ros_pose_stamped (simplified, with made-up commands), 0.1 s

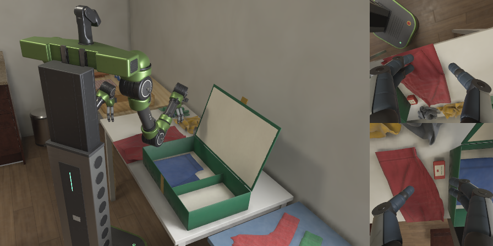R 585 -224 223, 6 -6 -100, -64 -77 1, 70, tips 0 -44 145, 12 43 147, -12 43 147. L 443 180 202, 0 -1 -100, 87 48 -1, 69, tips 0 44 145, 12 -42 146, -12 -43 146. Base. Camera -1142 -938 1185, 82 31 -47, 38 -92 5
right_pose: {position: {x: 0.5851, y: -0.2240, z: 0.2235}, orientation: {x: 0.939, y: -0.341, z: 0.039, w: 0.018}}
right_gripper: {position: 0.0696}
right_thumb: {thumb_x: 0.0000, thumb_y: -0.0440, thumb_z: 0.1455}
right_index: {index_x: 0.0115, index_y: 0.0425, index_z: 0.1467}
right_middle: {middle_x: -0.0115, middle_y: 0.0428, middle_z: 0.1466}
left_pose: {position: {x: 0.4433, y: 0.1803, z: 0.2021}, orientation: {x: 0.508, y: 0.861, z: -0.005, w: 0.004}}
left_gripper: {position: 0.0695}
left_thumb: {thumb_x: 0.0000, thumb_y: 0.0439, thumb_z: 0.1451}
left_index: {index_x: 0.0115, index_y: -0.0425, index_z: 0.1464}
left_middle: {middle_x: -0.0115, middle_y: -0.0429, middle_z: 0.1465}
base: {forward: 0.0000, left: 0.0000, turn_left: 0.000}

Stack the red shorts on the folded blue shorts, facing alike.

right_pose: {position: {x: 0.5778, y: -0.2237, z: 0.2241}, orientation: {x: 0.939, y: -0.341, z: 0.041, w: 0.017}}
right_gripper: {position: 0.0702}
right_thumb: {thumb_x: 0.0000, thumb_y: -0.0443, thumb_z: 0.1455}
right_index: {index_x: 0.0115, index_y: 0.0429, index_z: 0.1468}
right_middle: {middle_x: -0.0115, middle_y: 0.0432, middle_z: 0.1466}
left_pose: {position: {x: 0.4555, y: 0.2032, z: 0.2026}, orientation: {x: 0.515, y: 0.857, z: -0.002, w: 0.001}}
left_gripper: {position: 0.0700}
left_thumb: {thumb_x: 0.0000, thumb_y: 0.0442, thumb_z: 0.1451}
left_index: {index_x: 0.0115, index_y: -0.0428, index_z: 0.1464}
left_middle: {middle_x: -0.0115, middle_y: -0.0432, middle_z: 0.1465}
